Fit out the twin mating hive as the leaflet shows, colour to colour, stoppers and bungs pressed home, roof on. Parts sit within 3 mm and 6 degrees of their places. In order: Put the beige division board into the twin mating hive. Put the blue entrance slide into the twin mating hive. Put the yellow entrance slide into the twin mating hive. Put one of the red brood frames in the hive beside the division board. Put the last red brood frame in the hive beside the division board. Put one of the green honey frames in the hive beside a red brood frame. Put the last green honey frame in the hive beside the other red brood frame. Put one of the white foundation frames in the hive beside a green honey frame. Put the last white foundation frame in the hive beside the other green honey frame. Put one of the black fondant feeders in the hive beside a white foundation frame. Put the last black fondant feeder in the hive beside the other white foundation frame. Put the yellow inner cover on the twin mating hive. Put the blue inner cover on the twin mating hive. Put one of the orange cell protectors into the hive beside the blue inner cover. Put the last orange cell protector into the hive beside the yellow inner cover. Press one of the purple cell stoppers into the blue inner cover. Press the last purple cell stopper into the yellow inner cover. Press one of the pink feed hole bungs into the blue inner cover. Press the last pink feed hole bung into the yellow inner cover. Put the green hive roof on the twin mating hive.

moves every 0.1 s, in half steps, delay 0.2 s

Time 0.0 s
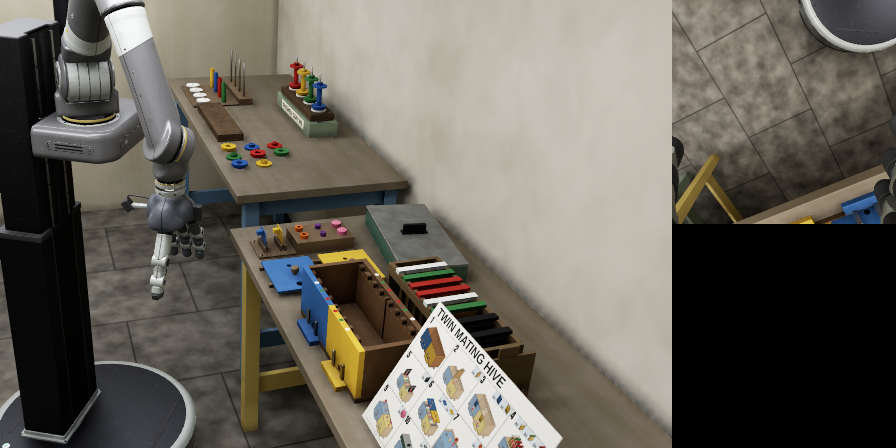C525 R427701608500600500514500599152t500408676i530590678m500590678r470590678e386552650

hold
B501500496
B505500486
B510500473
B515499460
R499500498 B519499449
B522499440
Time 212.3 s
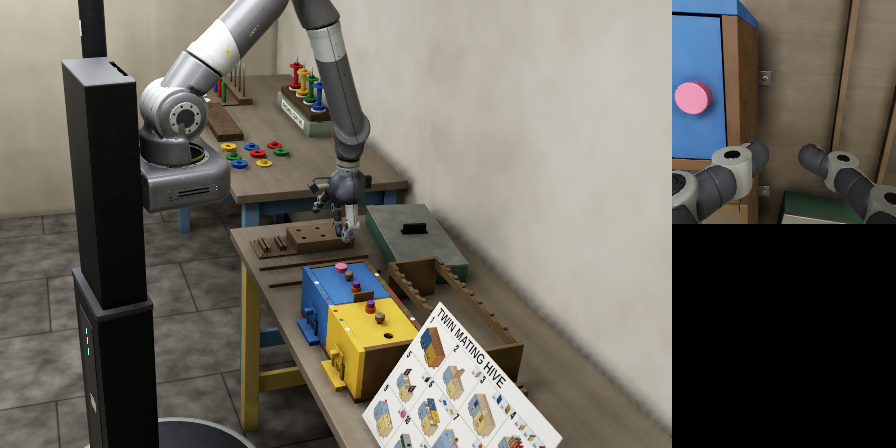C525 R518719701500600500465500594022t500476676i530625657m500522678r470624657e478561690

R503520604
R503522604
R503520604
R503520604
R503520604
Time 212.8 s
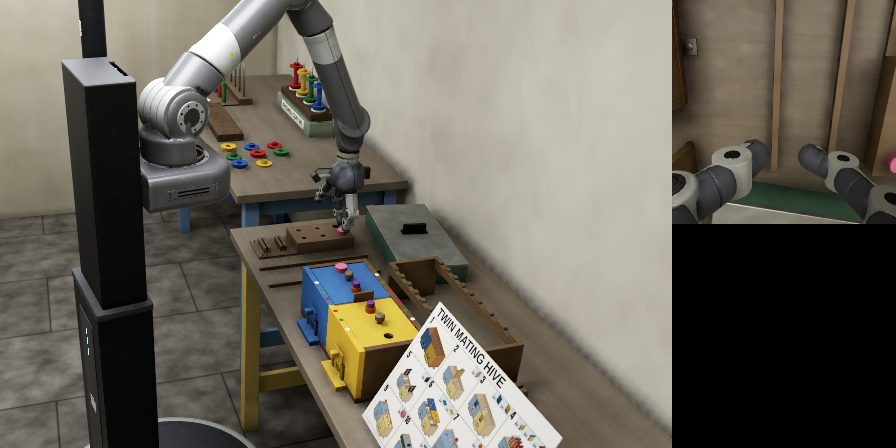C525 R519724727500600499465500594022t500476676i530625657m500522678r470624657e475569705

R503522604e481550553
R503522604
R502524601
R503538586
R502550568
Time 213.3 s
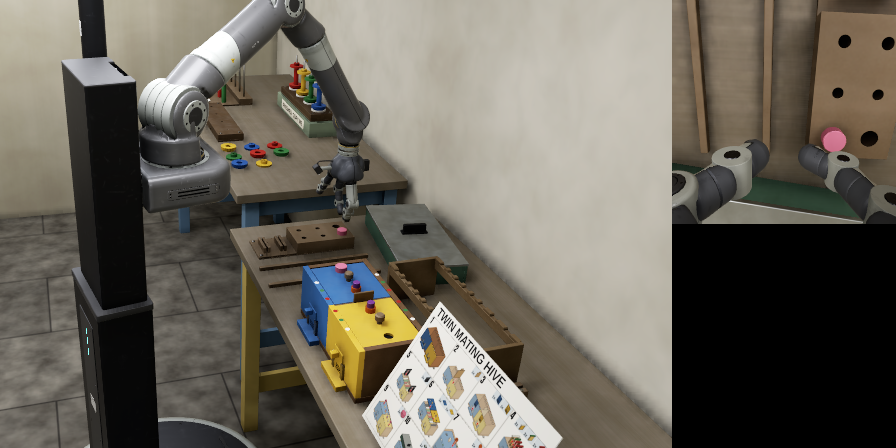C525 R519731759500600499465501594022t500476676i530625657m500522678r470624657e470587722

R501548538
R500538513
R502520501
hold
hold
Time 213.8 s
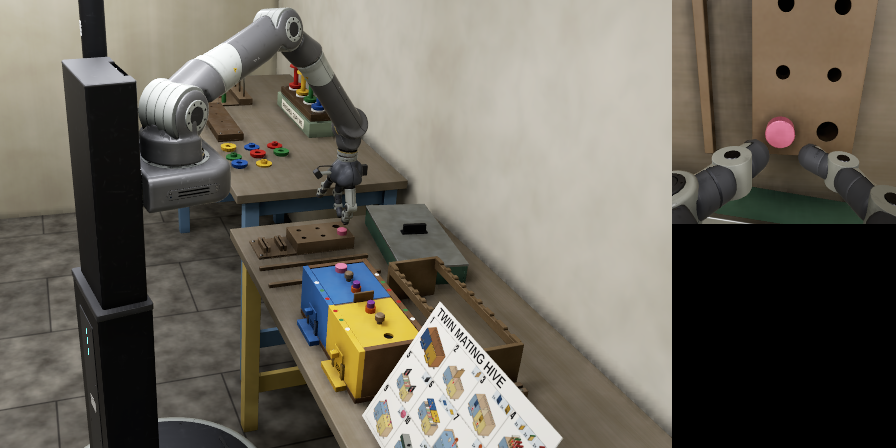C525 R519741772500600499465501594022t500476676i530625657m500522678r470624657e470599727

hold
R499500497
R499502497
R500514500
R500524500
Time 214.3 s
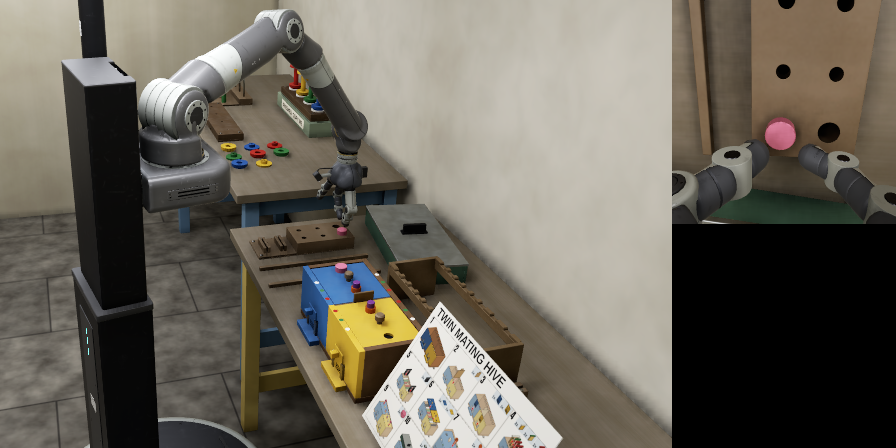C525 R519742772500600500465500594022t500476676i530625657m500522678r470624657e471599727

R498526499
R500522500
hold
hold
R500500500
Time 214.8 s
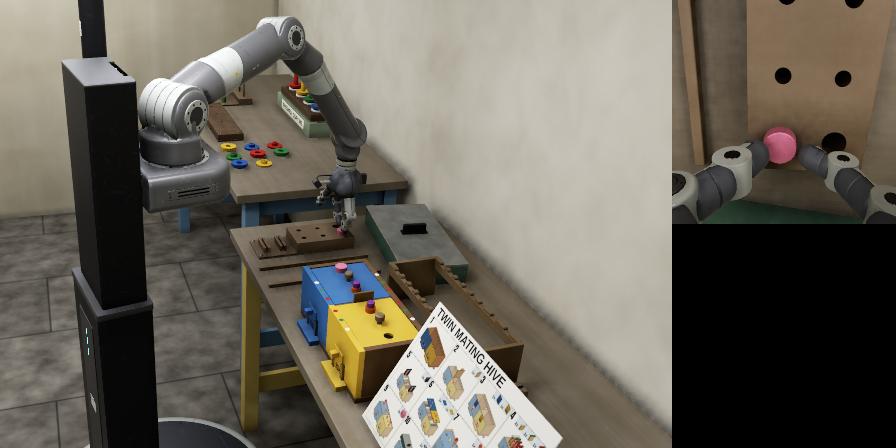C525 R519748771500600500464500593022t500476676i530625657m500522678r470624657e472604728

Rt500504500m500496500
Rt500505500m500495500
Rt500505500m500495500
Rt500505500m500495500
Rt500506500m500495500
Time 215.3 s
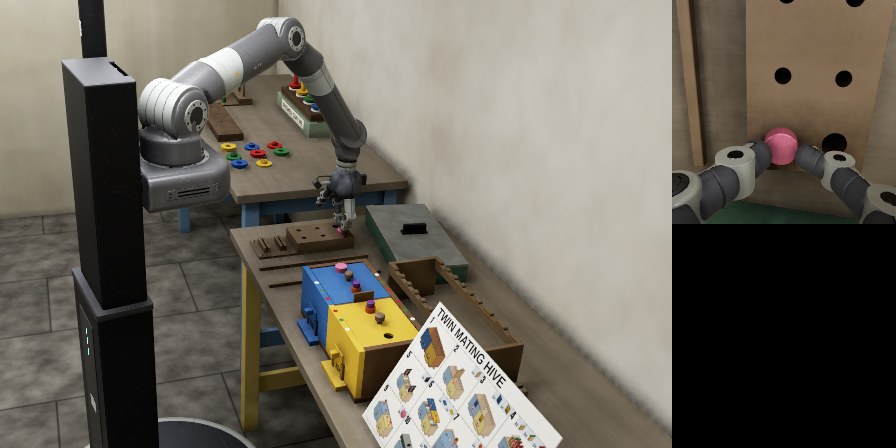C525 R519748772500600500464500593016t500479676i530625657m500518678r470624657e472604728

Rt500506500m500495500
Rt500506500m500494500
Rt500506499m500499499
Rt500505498m500492497r500500501
Rt500513494i500496503m500479490r500494505
Rt500520490i500493506m500467483r500493506
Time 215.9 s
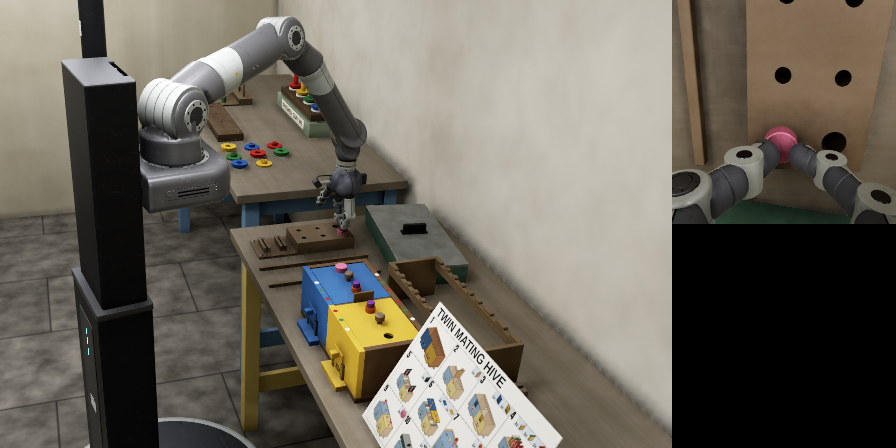C525 R519748772500600500465500593006t500485677i530625657m500514679r470624657e472604728

Rt500523488i500493506m500464480r500490508
Ri500492506r500494505
Ri500492506r500496503
Ri500492506r500498501
Ri500492505r500498501
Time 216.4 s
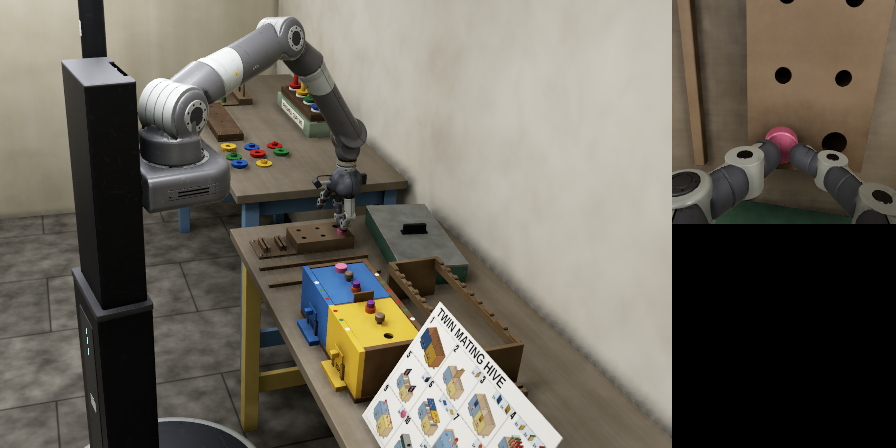C525 R519748772500600500465500593006t500485676i530617664m500514679r470611668e472604728

Ri500492505r500498501
Ri500493504r500495503
Ri500493504r500494503
R500500500
R499482497i500495502r500495502
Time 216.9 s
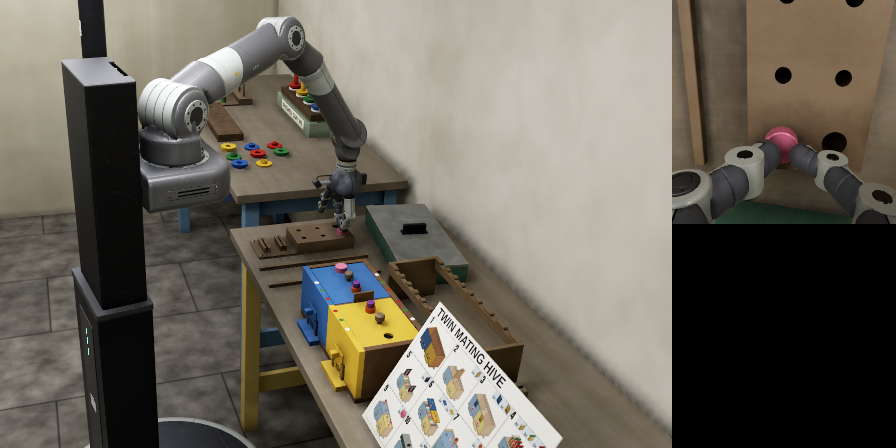C525 R519748772500600500465500593006t500485676i530605672m500514679r470607670e472604728

R501460494r500494503
R505442471i500497501r500494503e492444485
R508438442i500496502r500494502
R511448419
R513462404
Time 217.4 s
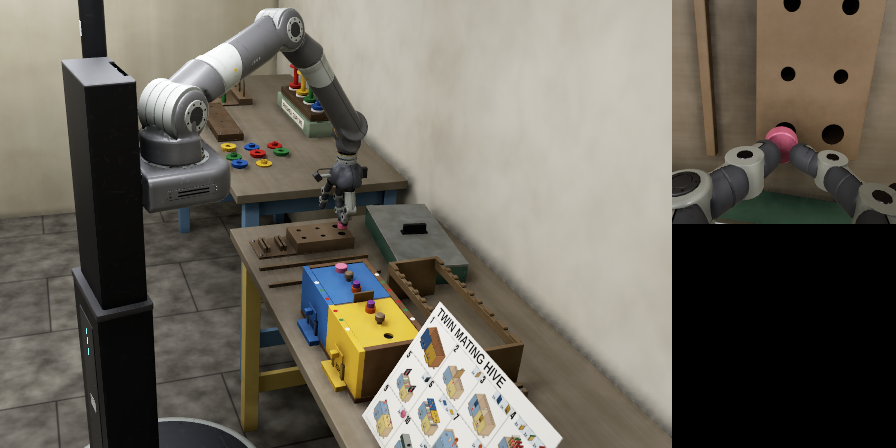C525 R520740769500600500464500593006t500485676i530598675m500514679r470598675e471596726

R513470400
R514470398
R514470398
R514470398
R516470399e512458448
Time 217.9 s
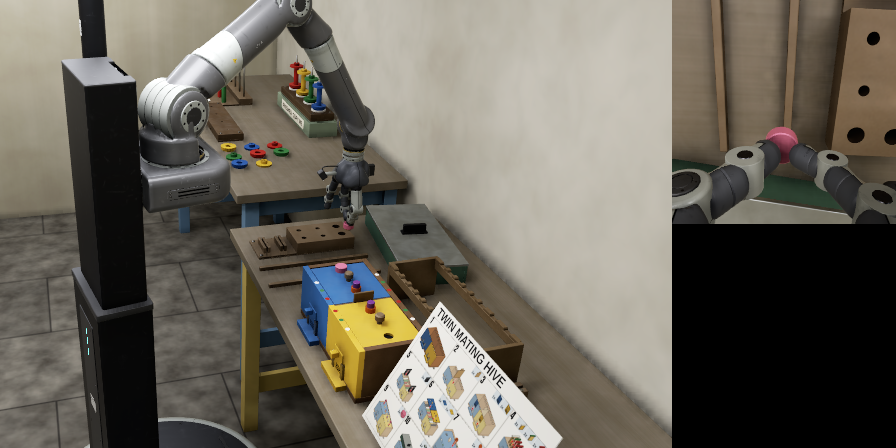C525 R523729743500600501464500593006t500485676i530594677m500514679r470594676e476578712

R516468399
R513468400
R513470400
R514474398
R514476398
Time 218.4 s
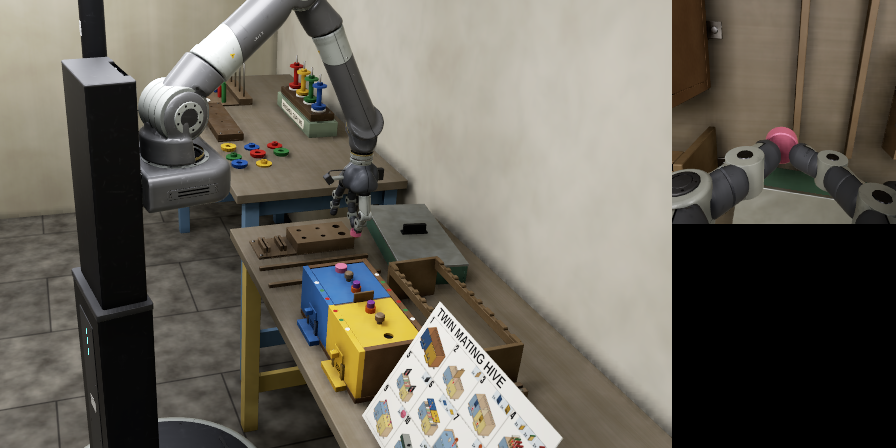C525 R528720715500600501464500593006t500485676i530594677m500514679r470594676e480566696

R515482396
R516488394
R516494394e516490445
R515498396
R515500396
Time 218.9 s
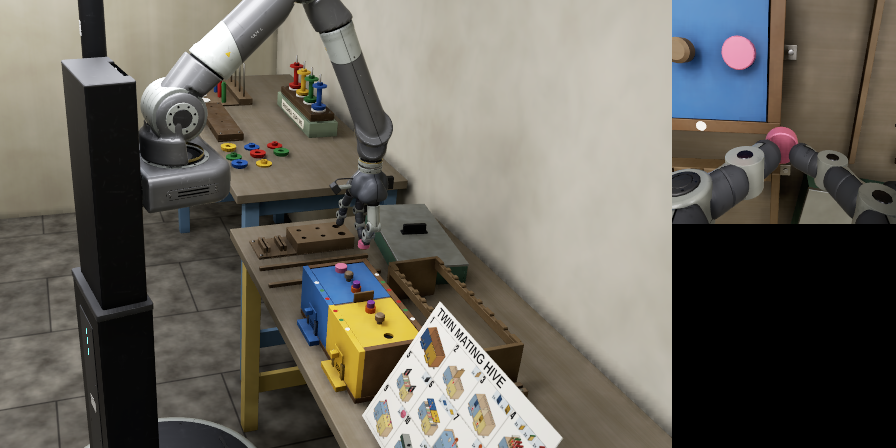C525 R532714686500600500464500593006t500485676i530594677m500514679r470594676e484559677

R514500393
R514500393
R514500393
R514500393
R516500394e509508444
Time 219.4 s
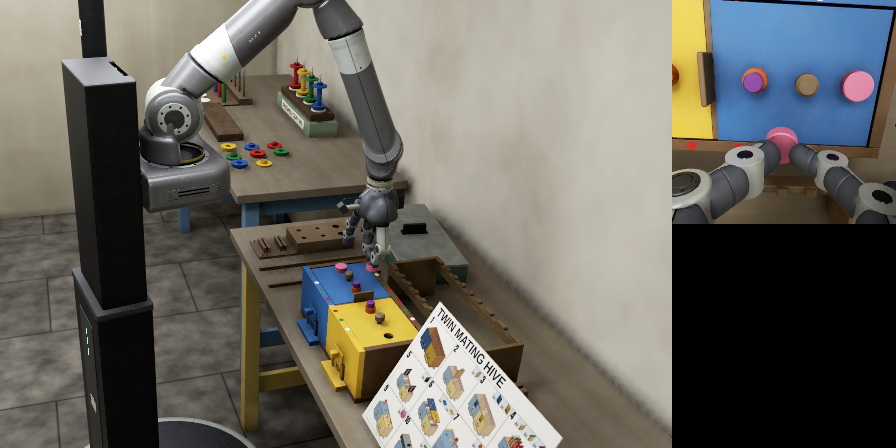C525 R536714657500600500464500593006t500485676i530594677m500514679r470594676e489558659

R516500394
R515500396
R514500393
R513502395
R513510404
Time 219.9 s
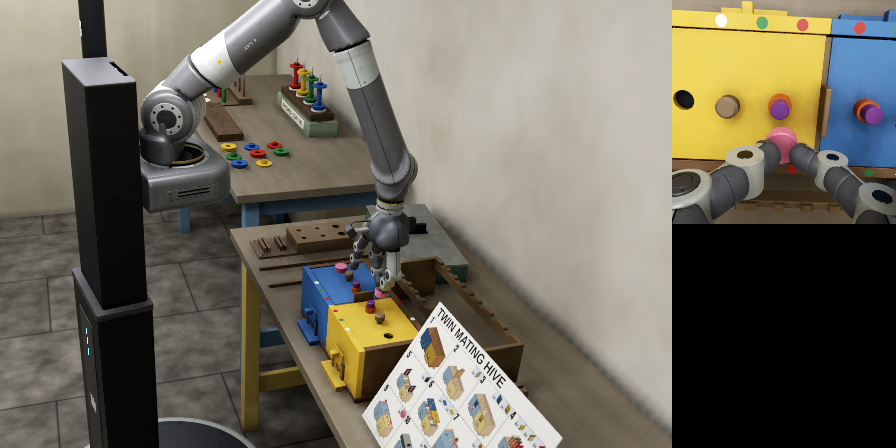C525 R541714624500600500464500593006t500485676i530594677m500514679r470594676e492561638

R513518419
R506528452
R503530481
R502518496
R499506502
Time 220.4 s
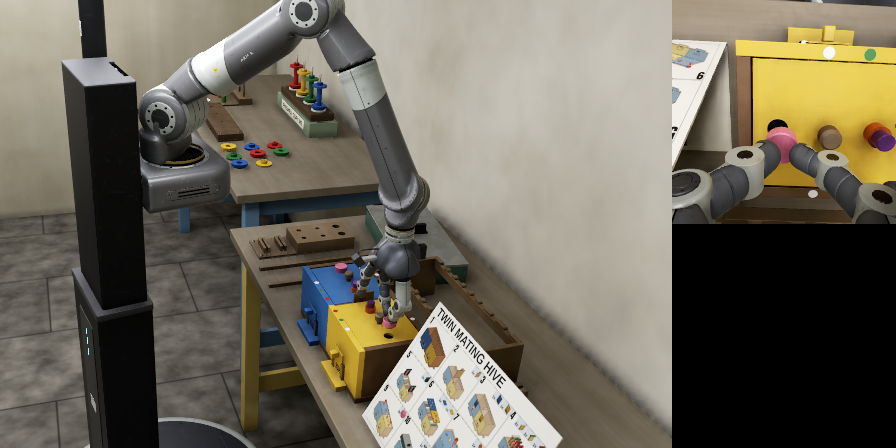C525 R544718604500600501464499593006t500485676i530594677m500514679r470594676e494567627

hold
hold
R500502500
R501506498
R501512498
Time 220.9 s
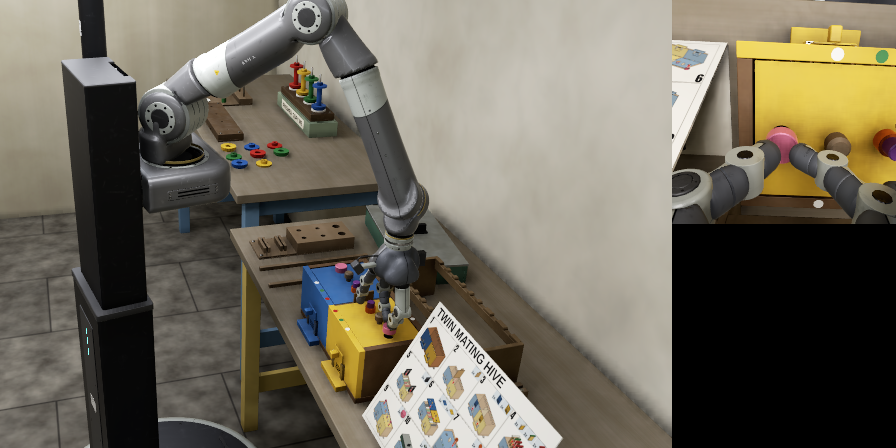C525 R544721603500600500464500593006t500485676i530594677m500514679r470594676e495569626

R500516500
R499516502e511510505
R499518502
R500524500
R500526500
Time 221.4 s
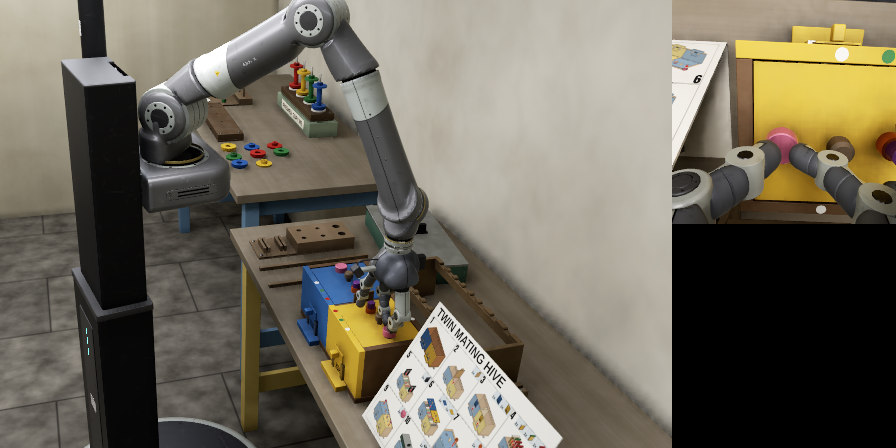C525 R544723603500600500464500593005t500485676i530594677m500514679r470594676e497570627

R499526502
hold
hold
R500510500
R500502500t500522489i500501499m500465481r500501500
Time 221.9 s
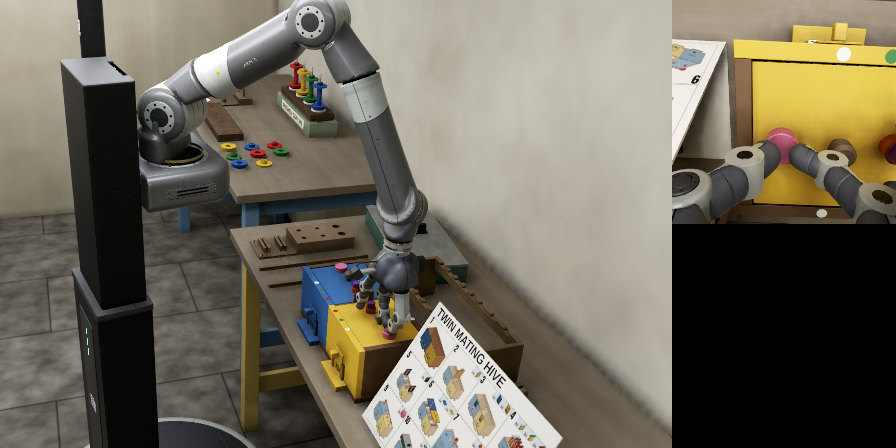C525 R544724603501600500465500594005t500485676i530594677m500514678r470594676e498571626

R500500500t500515493i500508496m500474487r500508497
Rt500502497i500519490m500493495r500521488
Rt500492500i500520488m500506499r500521487
Rt500491500i500516489m500508500r500520486
Rt500490501i500512491m500510501r500514490
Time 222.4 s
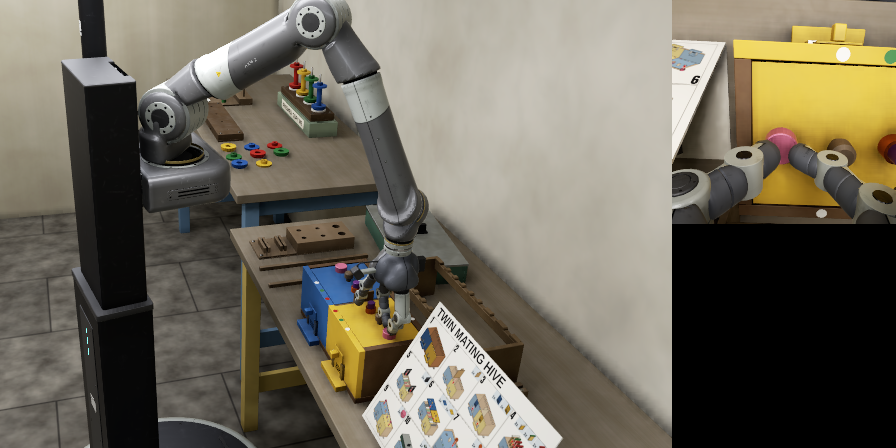C525 R544724603500600500465500593006t500484675i530607670m500514678r470607669e497571626

Ri500510492m500505501r500507495
Rt500498500m500501500r500503497
R500496500
R500480500t500501500i500503498r500501499
R498460504t500501500
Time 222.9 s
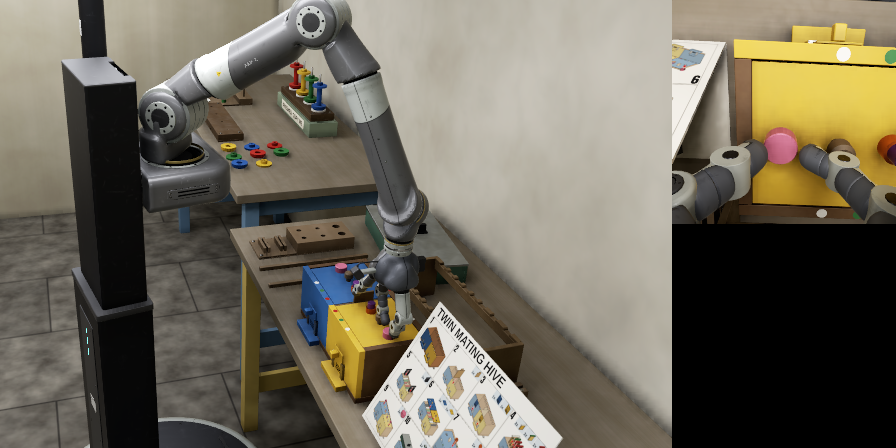C525 R544724603500600500464500593024t500475676i530623659m500522678r470624658e497571626

R489450522i500502498
R484450541
R485468544
R487490536
R493502519
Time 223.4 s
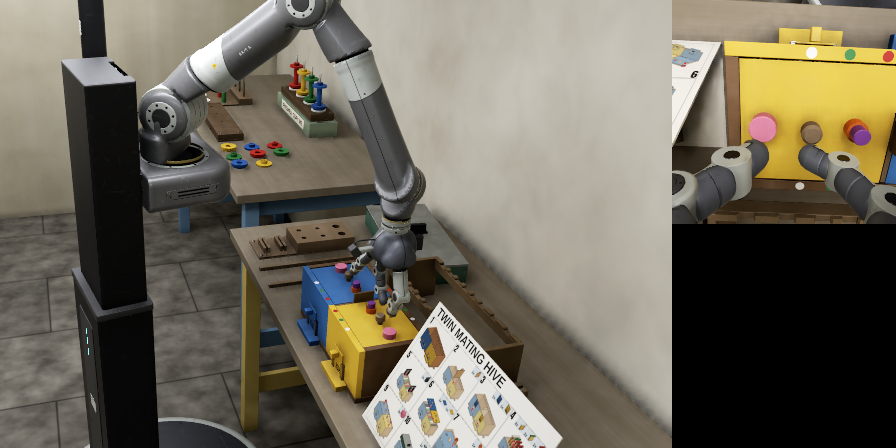C525 R542713609501600500464500593023t500476676i530625656m500522678r470625657e492562631

R497502505
hold
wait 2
Rt500490504i500495504m500510503r500495504
Rt500468507i500484512m500528505r500484512
Rt500446504i500473518m500551504r500474518
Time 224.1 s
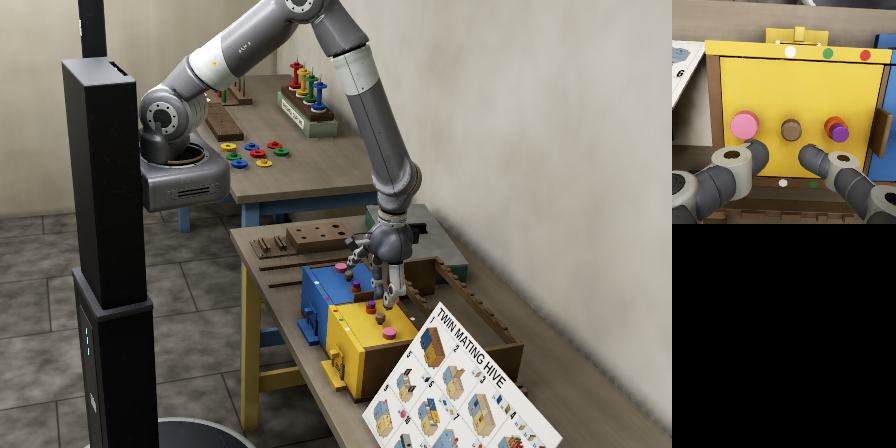C525 R540713613500600500464500593026t500474677i530624657m500524679r470624657e490561633

Rt500446498i500472517m500551499r500472517
Rt500457493i500480511m500537496r500480511
Ri500490505m500522494r500489505
hold
Rm500506498
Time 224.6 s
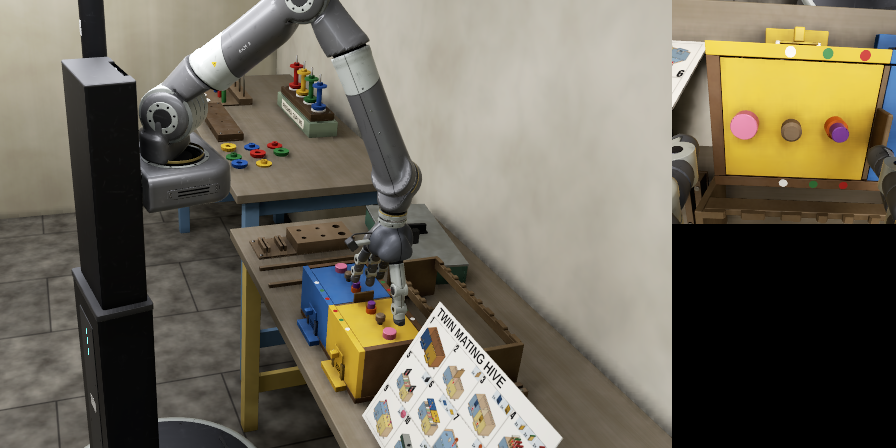C525 R540713612500600500464500593145t500414679i530593677m500582681r470593677e490561633

Rt500498499i500499500 B500500501
B501500507
B504500519
R501500503 B507500533
B509500546
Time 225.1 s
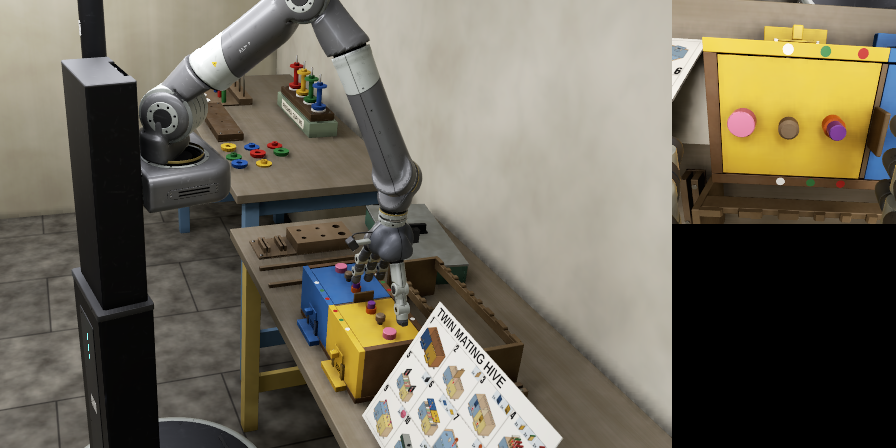C525 R541712614500600500463500593152t500407676i530590678m500591678r470591678e491561634

R501500503 B510501556
R499500502 B512501563
B513501568
R500500503 B514501571
B513501572
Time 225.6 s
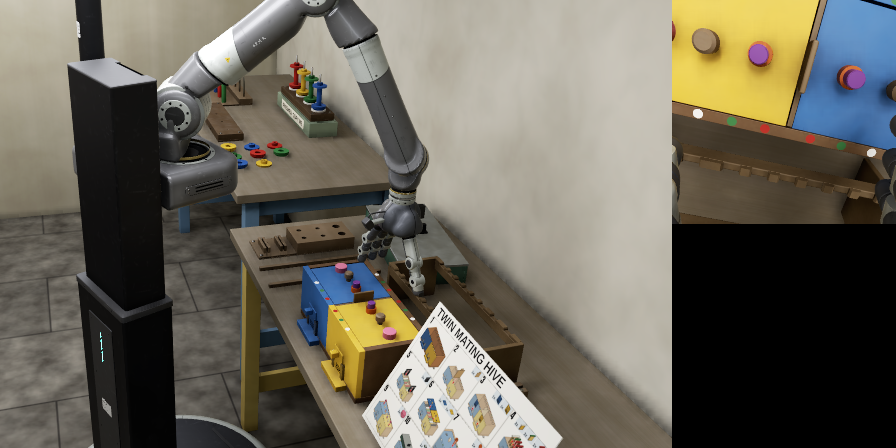C525 R548713650500600500443500582152t500407676i530590678m500591678r470591678e495561658

B513501569
B512501565
B511501557
B509501547
B507500536
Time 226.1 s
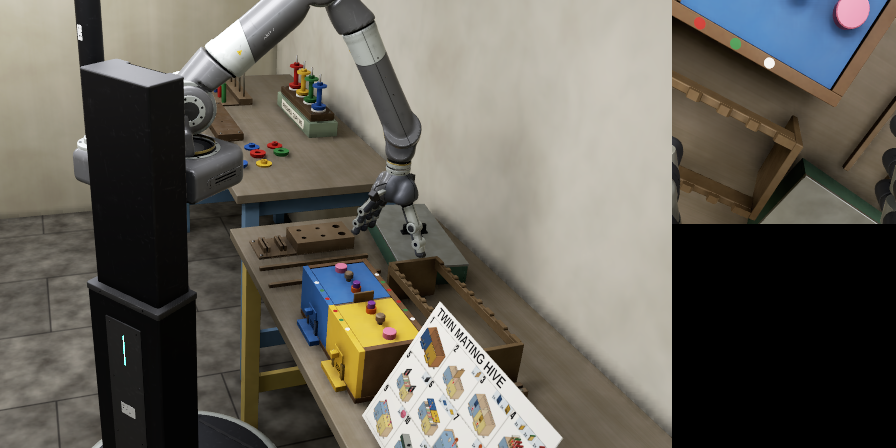C525 R547713690500600500424500564152t500407676i530590678m500591678r470591678e493561684

R500500496 B504500523
B502500511
R502498496
hold
R500500500
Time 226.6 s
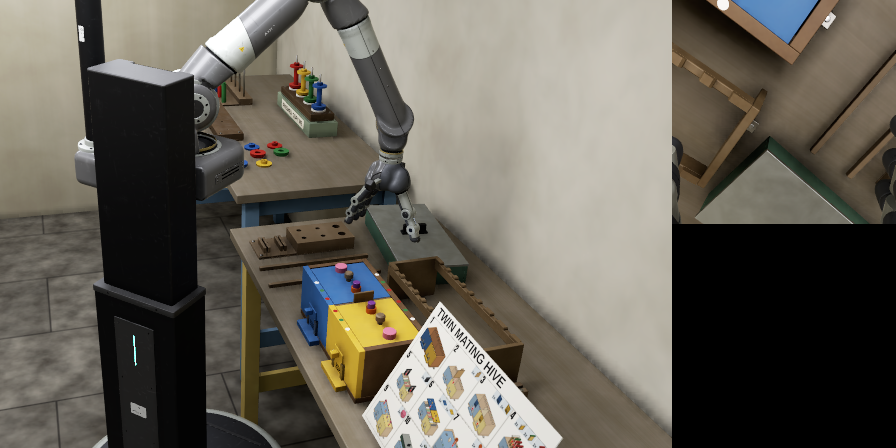C525 R544713702500600500419500558152t500407676i530590678m500591678r470591678e491561692

hold
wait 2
R507500517500506500500t500508500i500493500m500492500r500492500
R517500537501512502500t500512500i500488500m500488500r500488500
R526502559501518502500i500489499m500489499r500489499
R534502577503524501500t500509499i500490499m500489499r500490499
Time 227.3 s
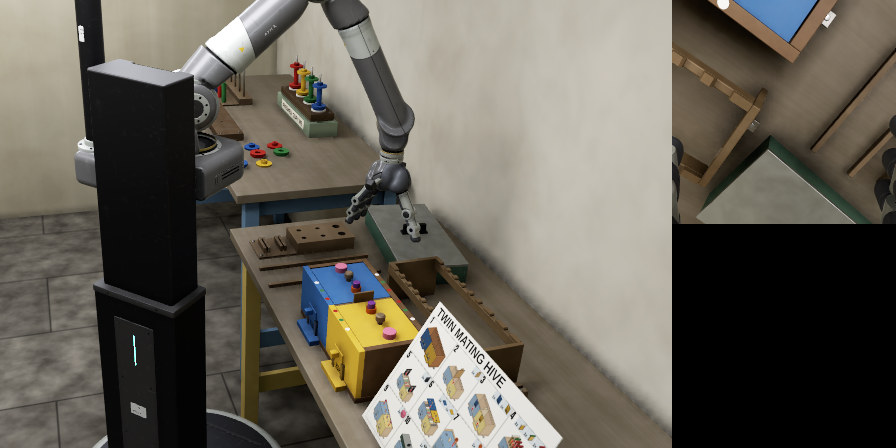C525 R545712703500600500420500560152t500409677i530588679m500588678r470588679e492561692

R538502589503526501500t500507500i500489500m500489500r500489500
R540502592503528501500t500507499i500488500m500488500r500488500
R541502594504528502500t500507499i500488500m500487500r500488500
R541502594504530502500t500507499i500488500m500488500r500488500e505546553
R541502594504530500500t500508500i500488500m500488500r500488500
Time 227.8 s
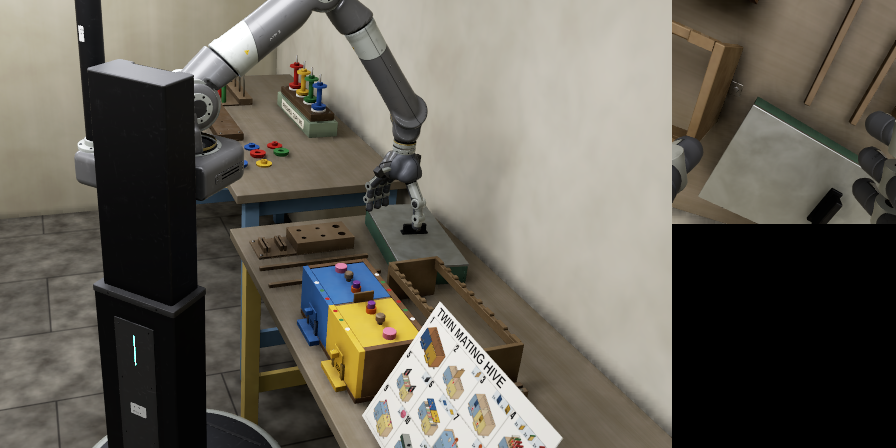C525 R554713724498600502436497576121t500424677i530569678m500569678r470569678e494569704

R541504597504528500500t500509500i500488500m500488500r500488500
R541504594503528501500t500510500i500488500m500488500r500488500
R542508591503528501500t500511500i500488500m500488500r500488500
R537524587504526500500t500511500i500488500m500488500r500488500
R531544577504524500500t500511500i500488500m500488500r500488500
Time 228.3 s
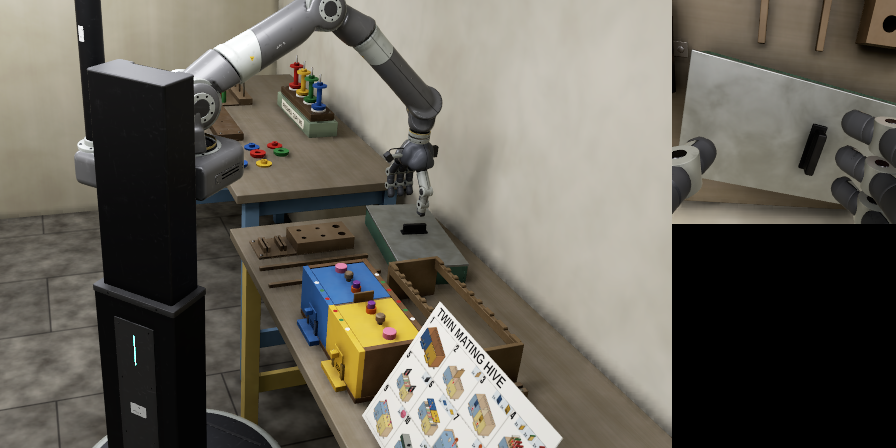C525 R566714751497600505460494591091t500435676i530551678m500550678r470551678e496584718

R522566550504516500500t500511500i500488500m500488500r500488500
R514578524502508499500t500512500i500488500m500488500r500488500
R507564508t500512500i500495500m500495500r500495500
R503540501503500498500t500512500i500495500m500495500r500495500
R501518497t500512500
